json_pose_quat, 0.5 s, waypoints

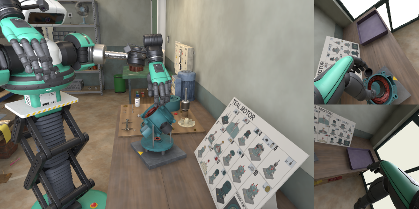R 461 -212 424, 0 0 -100, 100 0 0, 96, tips 15 -12 123, 21 106 124, 4 106 125, -13 107 122, -28 104 102. L 564 150 273, -18 9 -98, -83 53 20, 65, tips 15 -7 124, 21 -87 126, 4 -87 126, -12 -87 122, -27 -89 109. Base. Camera 1041 -469 539, -56 75 -35, 80 60 0
{"right": {"position": [0.461, -0.212, 0.424], "rotation": [0.001, -0.708, -0.707, 0.001], "gripper": 0.096, "thumb": [0.015, -0.012, 0.123], "index": [0.021, 0.106, 0.124], "middle": [0.004, 0.106, 0.125], "ring": [-0.013, 0.107, 0.122], "little": [-0.028, 0.104, 0.102]}, "left": {"position": [0.564, 0.150, 0.273], "rotation": [0.058, 0.480, -0.871, -0.083], "gripper": 0.065, "thumb": [0.015, -0.007, 0.124], "index": [0.021, -0.087, 0.126], "middle": [0.004, -0.087, 0.126], "ring": [-0.012, -0.087, 0.122], "little": [-0.027, -0.089, 0.109]}, "base": [0.000, 0.000, 0.000]}

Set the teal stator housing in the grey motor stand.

{"left": {"position": [0.542, 0.159, 0.275], "rotation": [-0.010, 0.686, -0.727, 0.024], "gripper": 0.066, "thumb": [0.015, -0.006, 0.125], "index": [0.021, -0.088, 0.126], "middle": [0.004, -0.088, 0.126], "ring": [-0.012, -0.088, 0.122], "little": [-0.027, -0.090, 0.109]}}
